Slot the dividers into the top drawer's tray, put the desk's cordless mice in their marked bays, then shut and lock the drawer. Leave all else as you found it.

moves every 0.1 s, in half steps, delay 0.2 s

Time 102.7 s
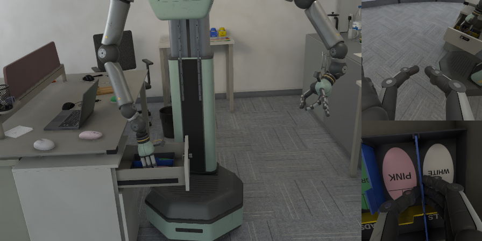C522 R456720645521597490494491401005t500488644i523511646m500511646r477511646e411588687 L628648628429557459450500587009t500515645i523398629m500488647r477399631e640540687

R496428507t500499501r500502501
R494418515500500500500t500497501i500503501m500503501r500503501e436466529
R491408525502500501500t500494500i500506500m500506500r500506500e432460531
R489404533501500503500t500491500i500509500m500509500r500509500e435456535
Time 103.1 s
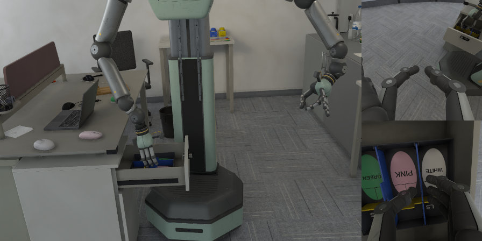C522 R455705646521597490494491401019t500481645i523517646m500518647r477518647e399582693 L628648628429557459450500587009t500515645i523398629m500488647r477399631e640540687

R488402539501500503500t500489500i500511500m500511500r500511500e438452534
R486402542502502501500t500488500i500512500m500512500r500512500
R481408547503502502500t500487500i500512500m500512500r500512500
R478418552t500487500i500512500m500512500r500512500
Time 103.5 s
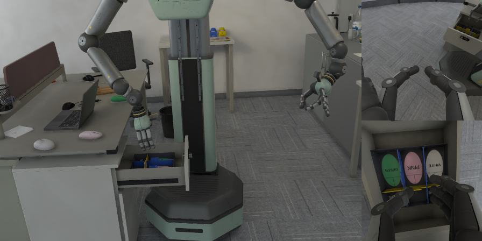C522 R453686653519598490494491401037t500472645i523527646m500527647r477527647e385571701 L628648628429557459450500587009t500515645i523398629m500488647r477399631e640540687

R474434563502500501500t500487500i500512500m500512500r500512500
R468448574503500504500
R460462585
R457472593502500501500
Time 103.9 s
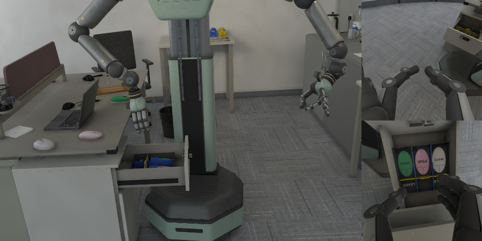C522 R448669665517598492493493401066t500458645i523541647m500541647r477541647e375559708 L628648628429557459450500587009t500515645i523398629m500488647r477399631e640540686

R455476597502500501500
R455478597501502503500
R460478597501502503500
R461478599503500504500
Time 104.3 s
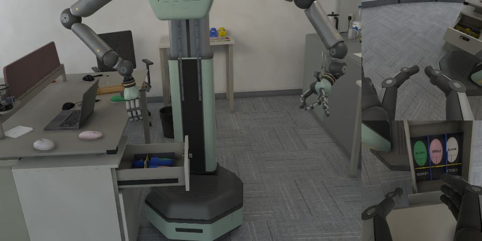C522 R437662688515599493492494400072t500454645i523544646m500544647r477544647e367543716 L628648628429557459450500587009t500515645i523398629m500488647r477399631e640540687

R459478598
R462480598501500503500
R462480598501502503500
R462482600501502503500
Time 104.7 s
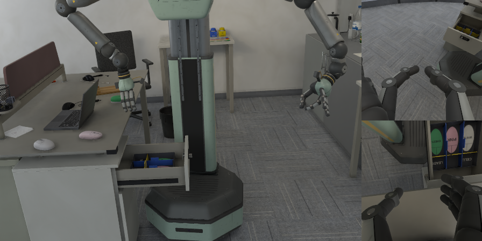C522 R430658707513599495492496400072t500454645i523544646m500544647r477544647e363531719 L628648628429557459450500587009t500515645i523398629m500488647r477399631e640540687

R463484599503500504500
R463488599
R463490599501500503500
R464492601501502503500
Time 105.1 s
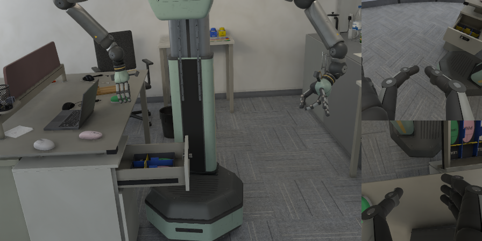C522 R421654729511599496492497400072t500454645i523544646m500544647r477544647e363525722 L628648628429557459450500587009t500515645i523398629m500488647r477399631e640540687

R466492602503502504500
R466494602
R466496602503500502500
R467496601503500504500
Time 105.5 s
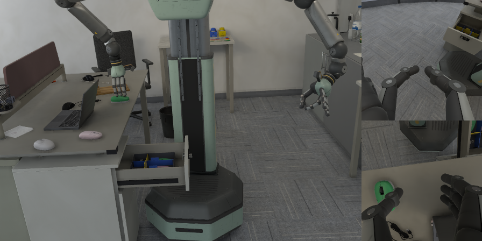C522 R414652751509600497491498400072t500454645i523544646m500544647r477544647e364525726 L628648628429557459450500587009t500515645i523398629m500488647r477399631e640540687

R470496591
R474498575
R482498554502502501500e510514515
R489498533
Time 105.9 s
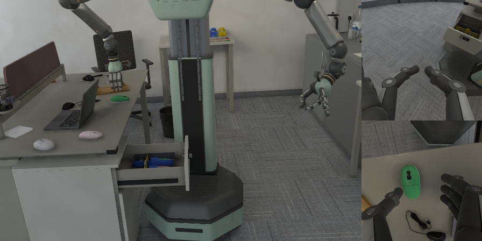C522 R406651774508600498491499400072t500454645i523544646m500544647r477544647e367527732 L628648628429557459450500587009t500515645i523398629m500488647r477399631e640540687

R495500513502500501500
hold
hold
hold
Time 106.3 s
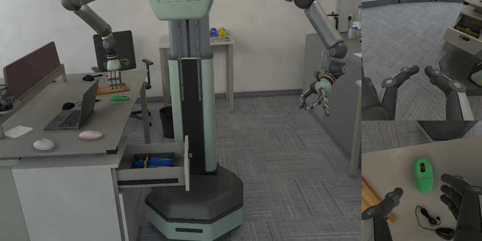C522 R405651778507600499490499400072t500454645i523544646m500544647r477544647e368529733 L628648628429557459450500587009t500515645i523398629m500488647r477399631e640540687

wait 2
R499500497
hold
R499500497
hold
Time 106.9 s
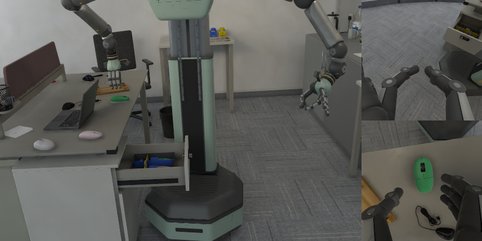C522 R405651778507600499490500400072t500454645i523544646m500544647r477544647e368529733 L628648628429557459450500587009t500515645i523398629m500488647r477399631e640540687

R498500499
Rt500502500i500498500m500498500r500498500
R497508498t500503500m500499500
R492516498t500507500i500496500m500497500r500497500
R486530497500498500500t500501500i500499500m500499500r500499500
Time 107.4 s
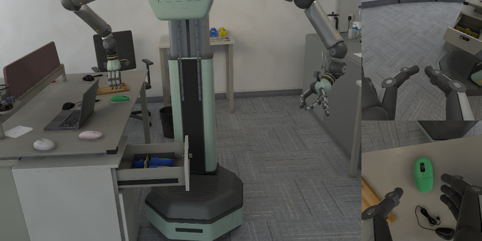C522 R404651778507600499490500400071t500455645i523543646m500543647r477543647e368529733 L628648628429557459450500587009t500515645i523398629m500488647r477399631e640540687

R482544495500496500500
R482552495
R482552495502498501500
R490546497
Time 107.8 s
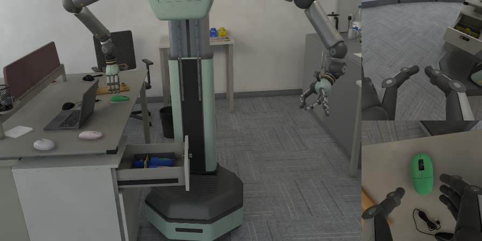C522 R401660777507600499492499400068t500457645i523542646m500542647r477542647e370533734 L628648628429557459450500587009t500515645i523398629m500488647r477399631e640540687

R495540497
R499534497500500500500
R500526500t500502500i500498500m500498500r500498500
R500518500t500505500i500495500m500495500r500495500
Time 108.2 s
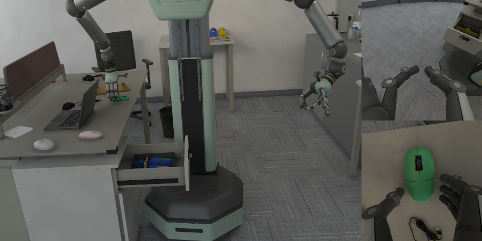C522 R399670777507600499493500400068t500457645i523542646m500542647r477542647e373538736 L628648628429557459450500587009t500515645i523398629m500488647r477399631e640540687

R498512499
Rt500505500i500495500m500495500r500495500
Rt500505500i500495500m500495500r500495500
Rt500505500i500495500m500495500r500495500
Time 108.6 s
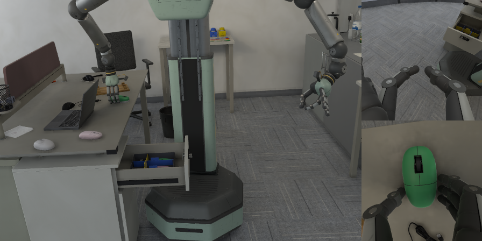C522 R400673777507600499493500400058t500461645i523537646m500537647r477537647e374540737 L628648628429557459450500587009t500515645i523398629m500488647r477399631e640540687

Rt500505500i500495500m500495500r500495500
Rt500501500i500495500m500495500r500495500
Ri500501500m500499500r500495500
Ri500501500r500495500
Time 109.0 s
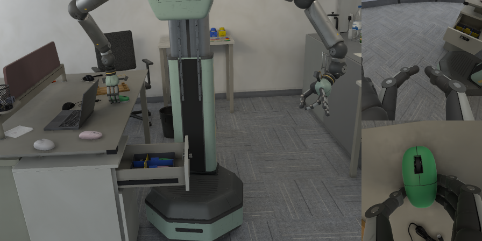C522 R400672777507600499493500400052t500464645i523533647m500533647r477531647e374540737 L628648628429557459450500587009t500515645i523398629m500488647r477399631e640540687

Rr500495500
Rr500495500
Rr500499500
Rt500505499i500498499m500497499r500498499
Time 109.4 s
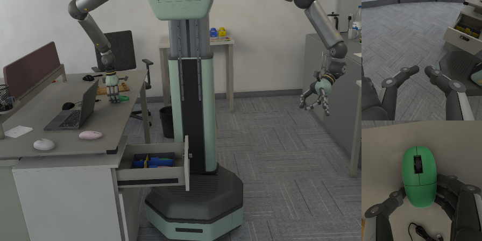C522 R400672777507600499493500400052t500463645i523534647m500533647r477527647e374540737 L628648628429557459450500587009t500515645i523398629m500488647r477399631e640540687

Rt500510498i500495499m500495499r500497499
R500498500t500512498i500494499m500494499r500495499
R500490500
R498478499t500511498i500494500m500493499r500494499
R500460500
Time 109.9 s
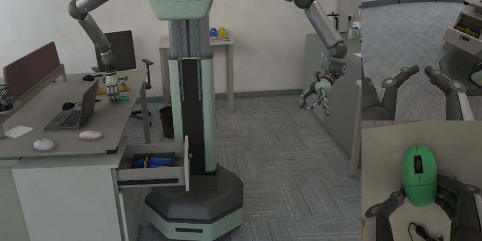C522 R400672777506600499493500400050t500465645i523533646m500533647r477527647e374540737 L628648628429557459450500587009t500515645i523398629m500488647r477399631e640540687

R501446498500498500500i500494499
R505442491500494500500
R508450482497488501500
R516466472496478503500
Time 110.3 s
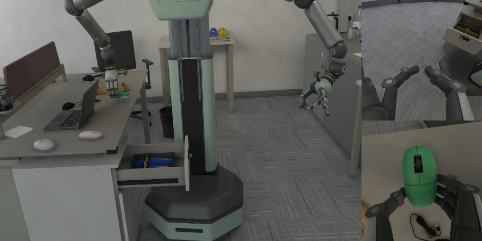C522 R400662776506600500495500400049t500465645i523533647m500532647r477527647e370533734 L628648628429557459450500587009t500515645i523398629m500488647r477399631e640540687

R520480461496470503500
R524490454495466502500
R524492454494464503500
R526494453494464503500
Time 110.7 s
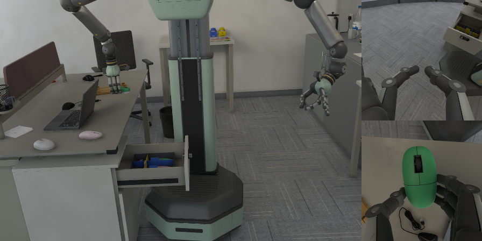C522 R404656768505600498516497401049t500465645i523533647m500532647r477527647e367530731 L628648628429557459450500587009t500515645i523398629m500488647r477399631e640540687

R526494453494464503500
R526492453494464503500
R526492453495464504500
R524494452494462503500
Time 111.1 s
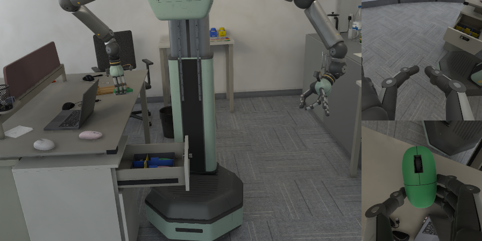C522 R410655758503600494542493409049t500465645i523533647m500532647r477527647e367529729 L628648628429557459450500587009t500515645i523398629m500488647r477399631e640540687

R524496454495464502500
R525496455495464502500
R527496451495464502500
R526498453495464502500
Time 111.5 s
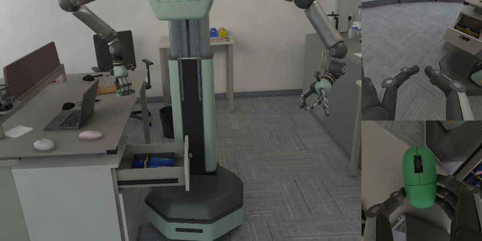C522 R416654748503600491566491425049t500465645i523533647m500532647r477527647e366530728 L628648628429557459450500587009t500515645i523398629m500488647r477399631e640540687

R525500455495464502500
R525502455495464502500
R526502453493462501500
R526504453494462499500e500510488
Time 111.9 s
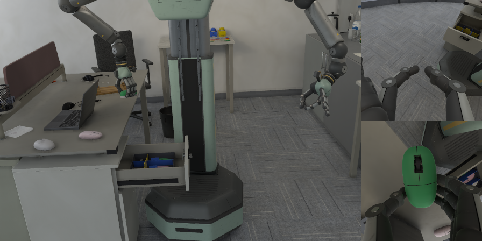C522 R422654737505599488584490446049t500465645i523533647m500532647r477527647e366531727 L628648628429557459450500587009t500515645i523398629m500488647r477399631e640540687

R525506455494464499500e499512486
R525508455494464499500
R527510456495464497500
R527512456495464497500
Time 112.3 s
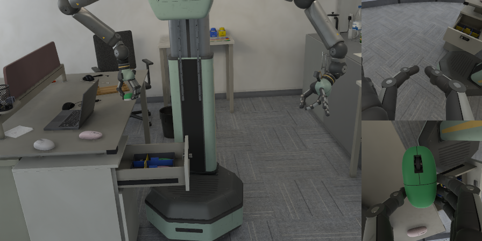C522 R428656727509598485595487473049t500465645i523533647m500532647r477527647e366534725 L628648628429557459450500587009t500515645i523398629m500488647r477399631e640540687

R525512455495464497500
R525512455495464497500
R525512455495464497500
R525512455495464497500
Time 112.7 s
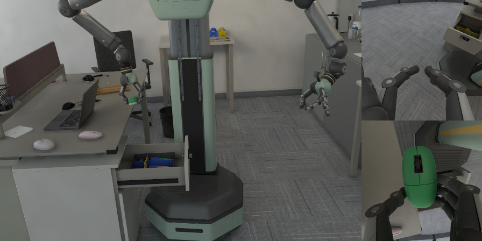C522 R435659716516597484599484504049t500465645i523533647m500532647r477527647e366536723 L628648628429557459450500587009t500515645i523398629m500488647r477399631e640540687

R526512453495464497500
R527512456495464497500
R527512456496464495500
R527514456496464495500
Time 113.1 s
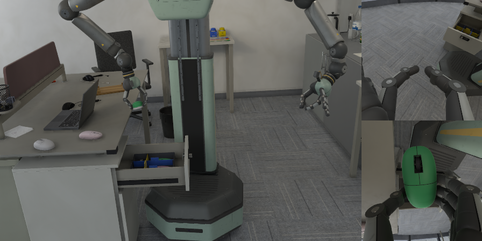C522 R441662706522596486593483531049t500465645i523533647m500532647r477527647e367540720 L628648628429557459450500587009t500515645i523398629m500488647r477399631e640540687

R528514454496464495500
R528512454497464496500
R530512455498462495500
R531514457498464495500
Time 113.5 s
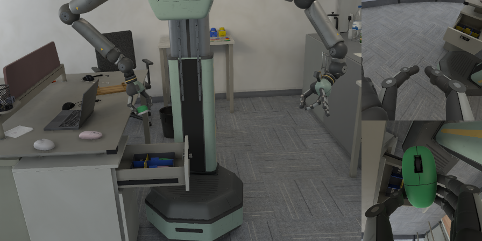C522 R447665697528595489582482553049t500465645i523533647m500532647r477527647e368545715 L628648628429557459450500587009t500515645i523398629m500488647r477399631e640540687

R529514456498464495500
R528518458498464495500
R529522461499464493500
R527526464501464494500
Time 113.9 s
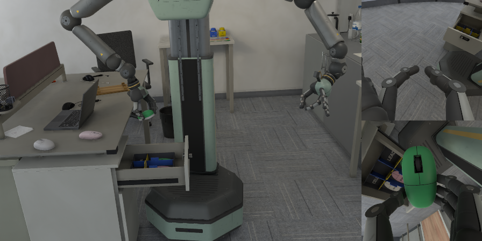C522 R453668688534594497563480575049t500465645i523533647m500532647r477527647e370552709 L628648628429557459450500587009t500515645i523398629m500488647r477399631e640540687

R524530465501464494500
R525536468501464494500
R524540470501464494500
R522542473501464494500
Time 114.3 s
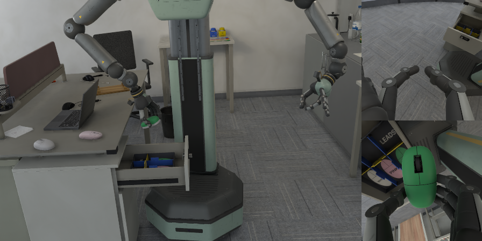C522 R460677679539592509536476590049t500465645i523533647m500532647r477527647e376562700 L628648628429557459450500587009t500515645i523398629m500488647r477399631e640540687

R519542474501464494500
R519544474500466496500
R518548476500468496500
R513558484502476497500
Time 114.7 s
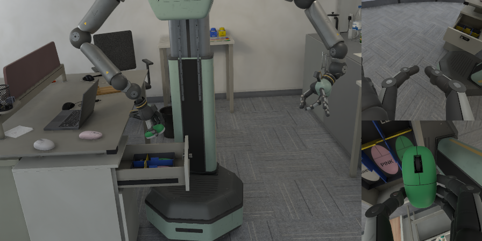C522 R464685674539590518513475596049t500465645i523533647m500532647r477527647e385571689 L628648628429557459450500587009t500515645i523398629m500488647r477399631e640540687

R505562491501488498500
R501552498
R499536502
R499518502
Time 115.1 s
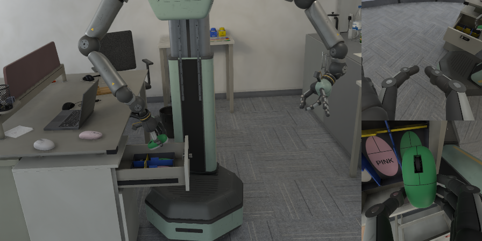C522 R466698672539589524501474596049t500465645i523533647m500532647r477527647e395578682 L628648628429557459450500587009t500515645i523398629m500488647r477399631e640540687

hold
hold
hold
hold
R499498502
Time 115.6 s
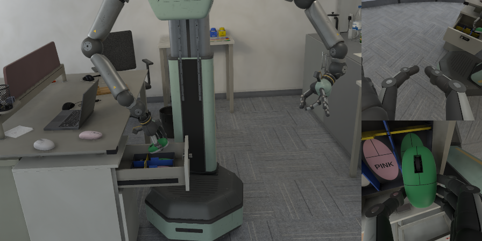C522 R466700672538589523502474597049t500465645i523533647m500532647r477527647e396579682 L628648628429557459450500587009t500515645i523398629m500488647r477399631e640540687

R498498503
hold
R499498502
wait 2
R499504502500498500500
R497510501
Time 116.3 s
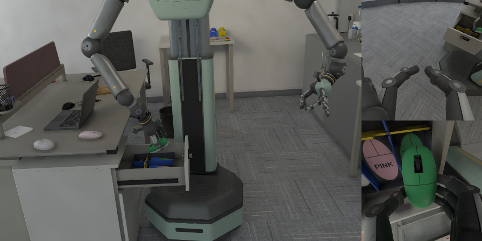C522 R466700672538589523502474597049t500465645i523533647m500532647r477527647e396579682 L628648628429557459450500587009t500515645i523398629m500488647r477399631e640540687

R496520500
R496528500
R496534500500498500500
R496534500
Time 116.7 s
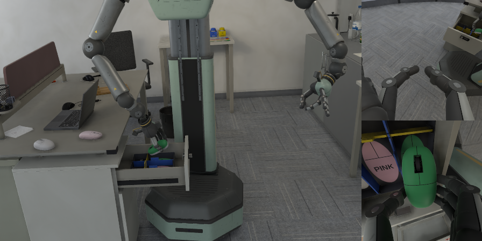C522 R465704672538589524501474597049t500465645i523533647m500532647r477527647e399581681 L628648628429557459450500587009t500515645i523398629m500488647r477399631e640540687

R495530502498498499500
R496526503
R499520502500500500500
R500518504
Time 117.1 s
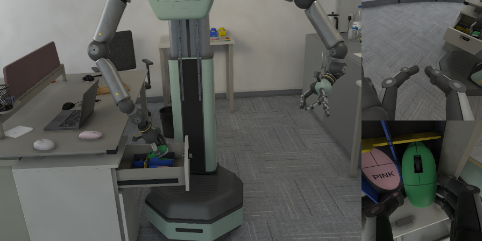C522 R465711672539589524499474597049t500465645i523532646m500532647r477527647e405583679 L628648628429557459450500587009t500515645i523398629m500488647r477399631e640540687

R500512504
R500506504t500508499i500496499m500496500r500496499
R498502503t500503500i500499500m500499500r500498500
Rt500499500i500501500m500501500r500501500
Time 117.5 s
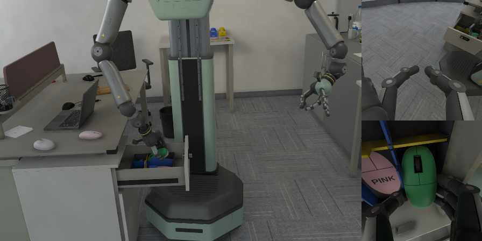C522 R465714672538589524499474597050t500465645i523532646m500532647r477527647e408585679 L628648628429557459450500587009t500515645i523398629m500488647r477399631e640540687

hold
Ri500502500m500501500r500501500
Rt500500499m500501500r500502500
Rt500498500i500505500m500503500r500504500
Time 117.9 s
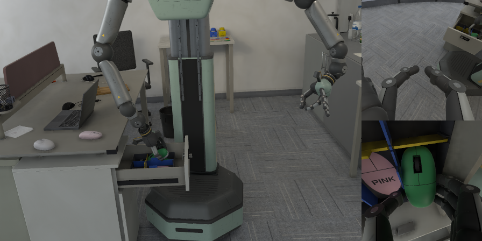C522 R465714672538589524499474597053t500463645i523532647m500533647r477528647e408585679 L628648628429557459450500587009t500515645i523398629m500488647r477399631e640540687

Rt500496500i500507500m500504500r500504500
Rt500497500i500508500
Rt500499500i500508500m500503500
R500500504t500501500i500509500m500503500
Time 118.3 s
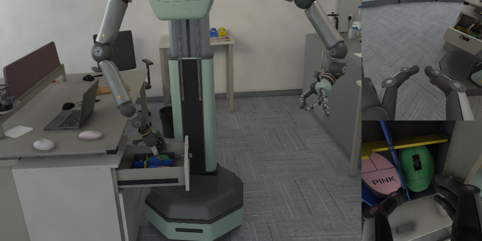C522 R465714671538589524499474597057t500460645i523533646m500535647r477531647e408585679 L628648628429557459450500587009t500515645i523398629m500488647r477399631e640540687

R500500504m500503500
R500500504i500509500m500503500
R500500504i500509500m500503500
R500498504
R500498504i500509500
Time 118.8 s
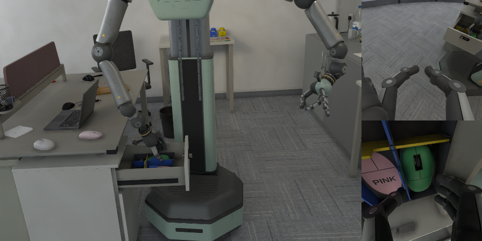C522 R465714671538589524499474597059t500461645i523536646m500538647r477532647e408585678 L628648628429557459450500587009t500515645i523398629m500488647r477399631e640540687

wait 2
R498492503
R499480502
R499464497m500499500
R498450492
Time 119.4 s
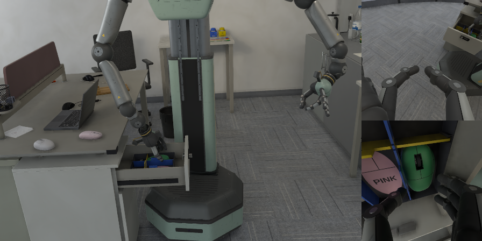C522 R465713671538589524499474597061t500461645i523538647m500539647r477532647e406584678 L628648628429557459450500587009t500515645i523398629m500488647r477399631e640540687

R497436489i500502500r500501500
R495424488499502502500t500498500i500497500m500501500r500507500
R490414490497504505500t500495500i500499500m500505500r500511500
R484408491494504506500t500494500i500501500m500506500r500511500
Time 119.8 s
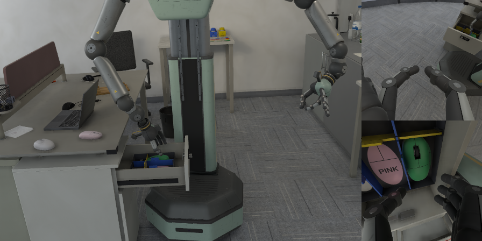C522 R465701669538589524500474597060t500461645i523544647m500538647r477532647e396578680 L628648628429557459450500587009t500515645i523398629m500488647r477399631e640540687

R480406496494504506500r500507500
R475406495493506508500m500502500
R466414495495506509500
R453422494495506509500e449444510
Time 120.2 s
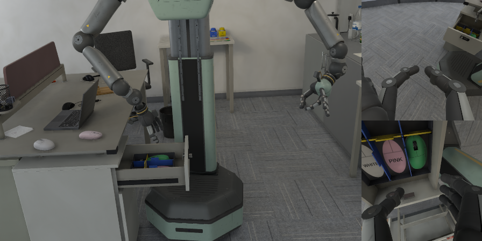C522 R461681667534592519504478598070t500456645i523544647m500543647r477543647e383568684 L628648628429557459450500587009t500515645i523398629m500488647r477399631e640540687

R438434493492504510500
R426444493494504510500
R416452490495506509500
R411460487495506509500
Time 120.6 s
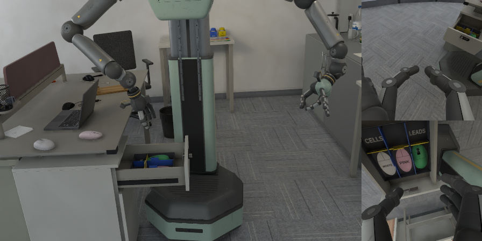C522 R449665665527595513509484598071t500455645i523544647m500544647r477544647e372555688 L628648628429557459450500587009t500515645i523398629m500488647r477399631e640540687

R406464489495506509500
R406468489495504509500
R406474489494504510500
R406480489494506510500
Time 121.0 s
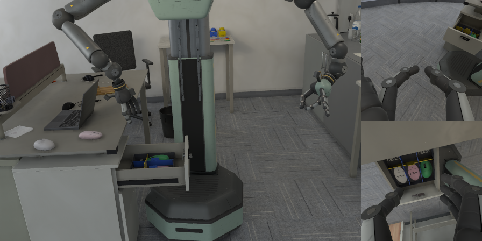C522 R430657662521597508515488598071t500455645i523544647m500544647r477544647e364541694 L628648628429557459450500587009t500515645i523398629m500488647r477399631e640540687

R401484489494506510500
R401488489494504510500
R401492489495506509500
R404496488495506509500
